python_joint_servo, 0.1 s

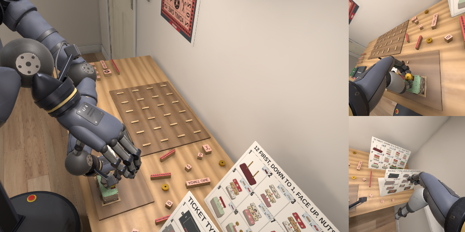R joints 71 44 -49 108 54 -97 47, 572 -215 466, 0 0 -100, 100 0 0, 96, tips 15 -12 123, 21 106 124, 4 106 125, -13 107 122, -28 104 102. L joints 52 -4 -93 62 33 -103 142, 485 -3 75, 0 0 -100, -36 -93 0, 17, tips 16 -31 124, 24 -64 125, 6 -62 124, -10 -40 62, -21 -40 56. Torso joints 851. Base. Camera 730 -554 882, -8 77 -64, 98 18 10
right.servo_j([1.246, 0.775, -0.848, 1.890, 0.949, -1.700, 0.825])
right.gripper.move(0.096)
right.move_thumb(0.015, -0.012, 0.123)
right.move_index(0.021, 0.106, 0.124)
right.move_middle(0.004, 0.106, 0.125)
right.move_ring(-0.013, 0.107, 0.122)
right.move_little(-0.028, 0.104, 0.102)
left.servo_j([0.912, -0.070, -1.625, 1.086, 0.578, -1.793, 2.480])
left.gripper.move(0.017)
left.move_thumb(0.016, -0.031, 0.124)
left.move_index(0.024, -0.064, 0.125)
left.move_middle(0.006, -0.062, 0.124)
left.move_ring(-0.010, -0.040, 0.062)
left.move_little(-0.021, -0.040, 0.056)
torso.move(0.851)
base.move(0.000, 0.000, 0.000)

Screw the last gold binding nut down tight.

right.servo_j([1.247, 0.775, -0.848, 1.890, 0.949, -1.701, 0.825])
left.servo_j([0.972, 0.045, -1.767, 1.311, 0.511, -1.647, 2.271])
left.gripper.move(0.002)
left.move_thumb(0.016, -0.041, 0.121)
left.move_index(0.023, -0.056, 0.123)
left.move_middle(0.006, -0.058, 0.123)
left.move_ring(-0.010, -0.040, 0.059)
left.move_little(-0.021, -0.040, 0.055)
